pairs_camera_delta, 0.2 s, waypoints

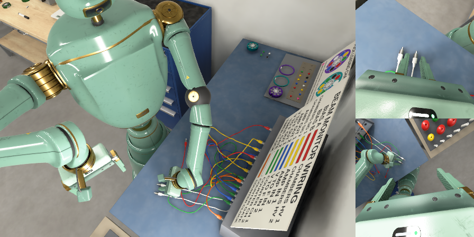R -205 165 630, 11 56 82, -83 51 -23, 110. L -65 285 997, -55 34 76, 20 -83 52, 28. Base. Camera 993, -11 -56 -82

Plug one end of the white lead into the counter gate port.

R: position x=+0 y=+0 z=+0 | L: position x=+0 y=+2 z=+3
